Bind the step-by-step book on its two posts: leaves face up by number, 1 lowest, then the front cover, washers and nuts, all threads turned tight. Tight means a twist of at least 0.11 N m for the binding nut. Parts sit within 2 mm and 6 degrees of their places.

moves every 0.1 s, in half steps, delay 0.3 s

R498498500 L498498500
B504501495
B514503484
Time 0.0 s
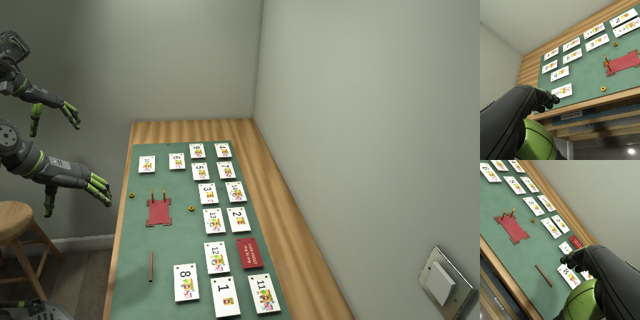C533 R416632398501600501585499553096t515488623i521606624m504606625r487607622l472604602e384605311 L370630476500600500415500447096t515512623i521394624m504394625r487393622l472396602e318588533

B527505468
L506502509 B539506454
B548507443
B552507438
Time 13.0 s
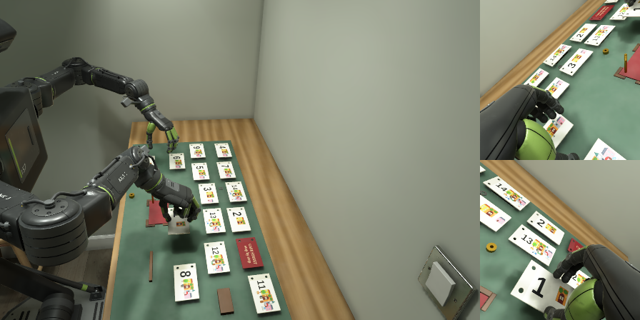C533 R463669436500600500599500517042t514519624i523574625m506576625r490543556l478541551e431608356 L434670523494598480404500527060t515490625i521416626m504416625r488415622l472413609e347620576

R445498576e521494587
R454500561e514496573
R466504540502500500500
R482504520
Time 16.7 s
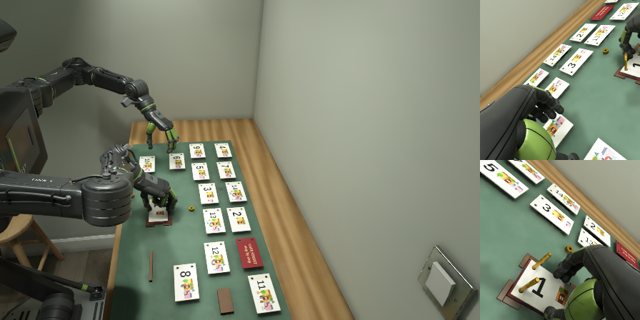C533 R446686461500600501598499517042t514519624i523574625m506576625r490543556l478541551e438618384 L434670523494598480404500527060t515490625i521416626m504416625r488415622l472413609e347620576

Rt502512498i500496499m500494498r500500501l500500501
Rt501504499i500502500m500499499r500499502l501499503
Rt501494500i500508500m500506500r500499505l501498507
Rt501490500i500510500m500508500r500498505l501499504
hold
Rr500500502l500500502
Rr500500502
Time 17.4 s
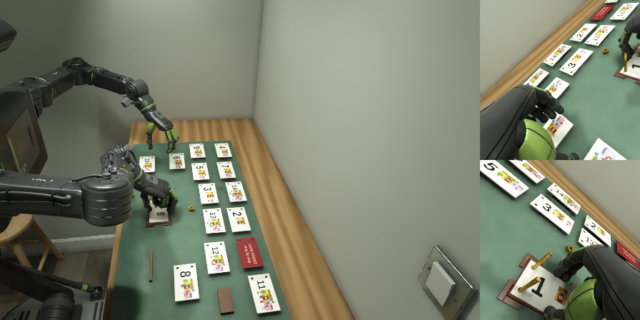C533 R446686461501600501598499518055t515512624i523582625m506582625r490541561l479540556e438618384 L434670523494598480404500527060t515490625i521416626m504416625r488415622l472413609e347620576

Rr500500502
R500488498r500500502l500500502
R503472497r500500502
R521462495
R550460493r500499501l501499501
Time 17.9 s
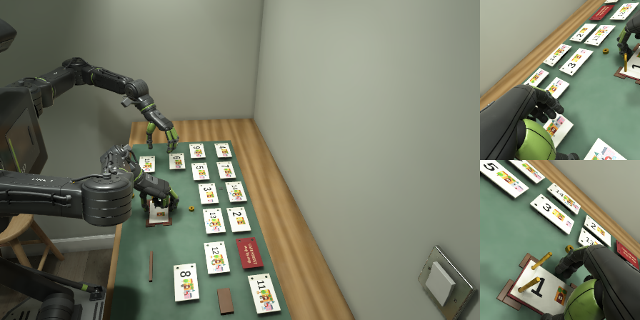C533 R446686461500600501598499517060t515509624i523584625m506584625r490541564l478540558e438617384 L434670523494598480404500527060t515490625i521416626m504416625r488415622l472413609e347620576

R575470489r500499501
R591484486e497492478
R597494487e498492490
R599498486
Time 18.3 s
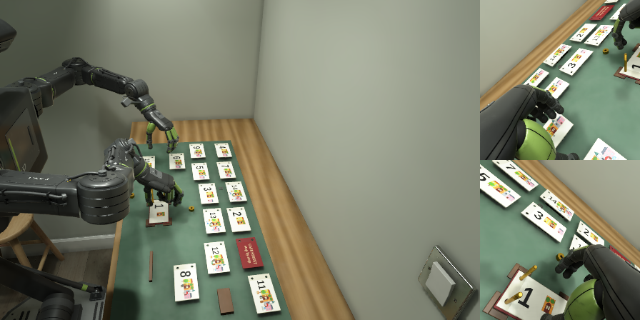C533 R454678460501600501598499518061t515509624i523584625m506584625r490541565l479539560e438613380 L434670523494598480404500527060t515490625i521416626m504416625r488415622l472413609e347620576

R597498487
R597498487
R597498487
R599498486e504508526
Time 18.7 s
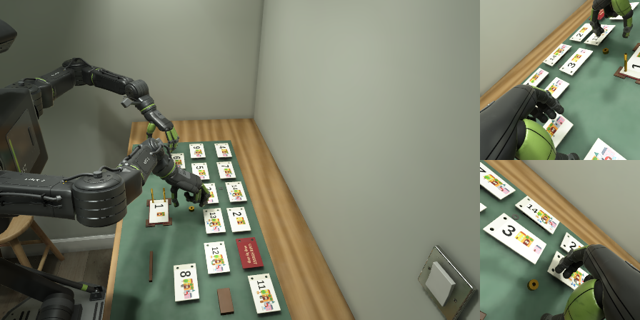C533 R476677457500600500598500518061t515509624i523584625m506584625r490540566l479539560e438613378 L434670523494598480404500527060t515490625i521416626m504416625r488415622l472413609e347621576

R592500488e503508530
R583504488e504516538
R561514490e501522533
R532524495e501520524
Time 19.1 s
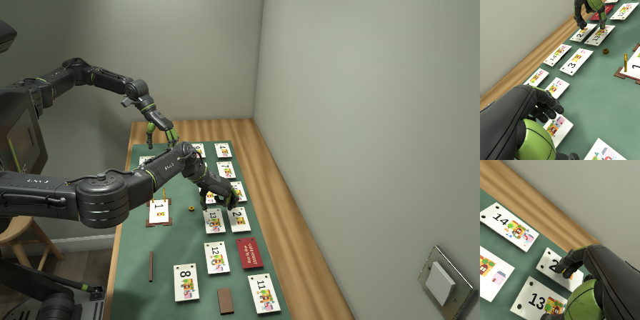C533 R498677454500600501598500518061t515509624i523584625m506584625r490540566l479539560e438616383 L434669523494598480404500527060t515490625i521416626m504416625r488415622l472413609e347620576

R510522498
hold
R498500498
hold
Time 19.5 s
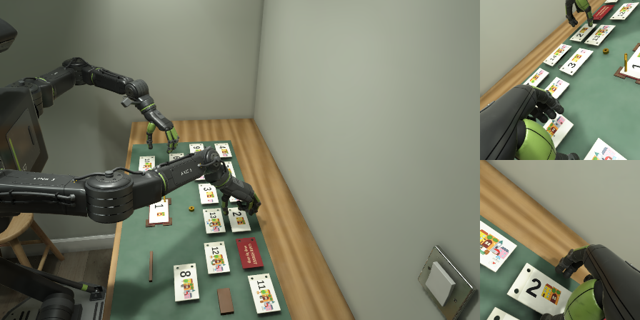C533 R509681453500600501598500518061t515509624i523584625m506584625r490540566l479539560e439619388 L434670523494598480404500527060t515490625i521416626m504416625r488415622l472413609e347620576

hold
R500506498
R500512498
R498514498
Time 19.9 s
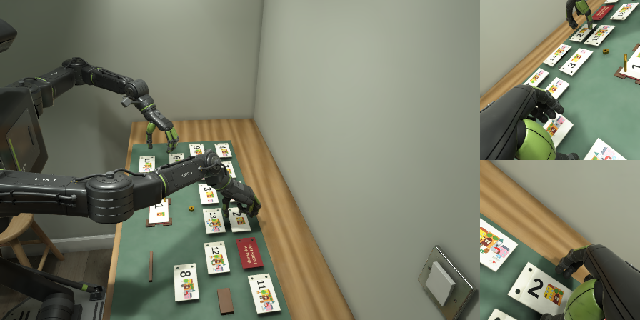C533 R510682453500600501598500518061t515509624i523584625m506584625r490540566l479539560e439620388 L434670523494598480404500527060t515490625i521416626m504416625r488415622l472413609e347620576

R498512498500498500500
hold
R498500498500500500500
R498498498
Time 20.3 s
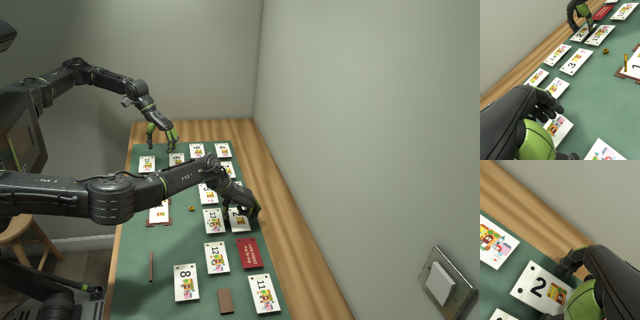C533 R510685453500600501598500518061t515509624i523584625m506584625r490540566l479539560e439621388 L434670523494598480404500527060t515490625i521416626m504416625r488415622l472413609e347620576

hold
Rt500506500i500494500m500494500
Rt500513500i500488500m500488500
Ri500488500m500488500
Rt500501500i500501500m500501500
